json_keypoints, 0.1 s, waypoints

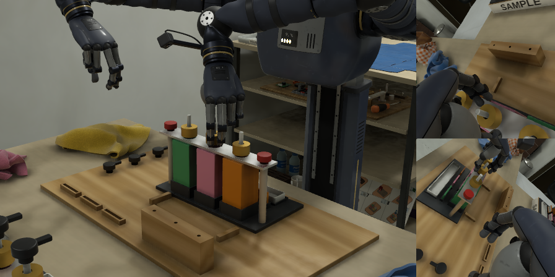R 567 -226 1028, 0 0 -100, 17 99 0, 50, tips 15 14 124, 23 79 126, 6 79 125, -10 41 66, -21 39 59. L 553 60 962, 0 -1 -100, -71 -70 0, 42, tips 15 -18 124, 24 -76 125, 6 -75 125, -10 -40 66, -21 -39 59. Base. Camera 1445 732 1371, -74 -57 -35, -61 79 0
{"right": {"points": [567.0, -225.7, 1148.0, 561.4, -260.8, 1028.2, 573.4, -191.6, 1027.9], "thumb": [14.6, 14.0, 124.3], "index": [23.3, 79.1, 125.6], "middle": [6.5, 79.3, 125.5], "ring": [-9.7, 40.5, 66.0], "little": [-21.5, 38.6, 59.3]}, "left": {"points": [552.6, 60.7, 1081.6, 530.9, 37.8, 961.7, 575.3, 81.6, 961.5], "thumb": [14.8, -18.2, 124.1], "index": [24.1, -75.7, 125.4], "middle": [6.0, -75.5, 125.1], "ring": [-10.1, -40.4, 65.9], "little": [-21.2, -39.2, 59.2]}, "base": [0.0, 0.0, 0.000]}

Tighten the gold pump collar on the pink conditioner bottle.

{"right": {"points": [567.0, -225.7, 1148.4, 561.4, -260.8, 1028.5, 573.4, -191.6, 1028.3]}, "left": {"points": [553.0, 60.0, 1081.7, 537.3, 31.6, 962.0, 567.1, 87.4, 961.5], "thumb": [14.6, -18.3, 124.1], "middle": [6.0, -75.5, 125.0], "ring": [-10.3, -40.8, 65.3], "little": [-20.8, -39.2, 59.4]}}
